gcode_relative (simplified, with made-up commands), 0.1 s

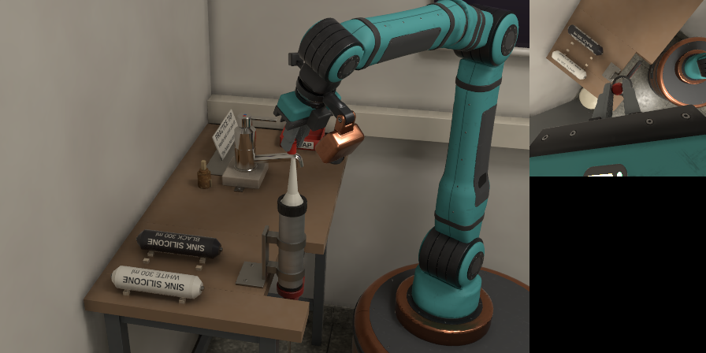R 293 491 324, 38 -17 -91, -41 -91 0, 17. Camera -218 1541 891, 42 -77 -48, -88 -48 0

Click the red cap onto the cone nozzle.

G91 G1 X-0.8 Y-0.2 Z-0.1 A0.0 B0.0 C0.0 S0.3
